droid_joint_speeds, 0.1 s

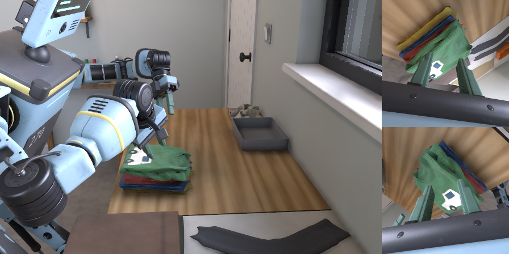R joints 107 50 -61 118 -87 80 -75, 481 -138 184, 17 48 -86, -58 -66 -48, 39. L joints 103 56 -60 118 -82 71 -74, 483 152 185, 17 -60 -78, 67 -51 54, 39. Torso joints 364. Base. Camera 605 -1059 602, -3 93 -36, 100 3 0

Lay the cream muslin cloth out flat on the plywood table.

[0.32, -0.34, -0.32, -0.38, -0.04, 0.19, 0.39, 0.65, 0.22, -0.29, -0.11, -0.35, -0.06, 0.32, 0.49, 0.64, 0.000, 0.000, 0.000, 0.00]
